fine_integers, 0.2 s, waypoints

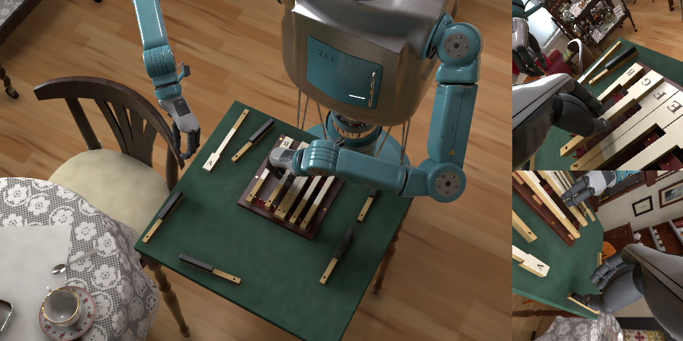R 481 -262 923, 40 -2 -91, 32 94 12, 22, tips 15 28 125, 21 65 126, 4 65 125. L 394 -21 858, 0 0 -100, 2 100 0, 7, tips 15 -35 126, 21 -57 126, 5 -57 125. Base. Camera 1136 395 2406, -40 -27 -87, -50 87 -4
48050,-26218,92326,4700,26854,665,2203,1518,2830,12450,2106,6550,12553,370,6517,12499,39365,-2100,85820,-255,-31378,3,724,1484,-3487,12554,2097,-5717,12602,457,-5705,12496,0,0,0

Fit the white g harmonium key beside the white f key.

48063,-26246,92356,4700,26854,669,2063,1574,2923,12396,2095,6578,12480,373,6524,12496,39408,-2088,85226,-219,-31414,-3,0,1567,-4952,12095,2043,-4929,12327,479,-5033,12167,-12,57,3
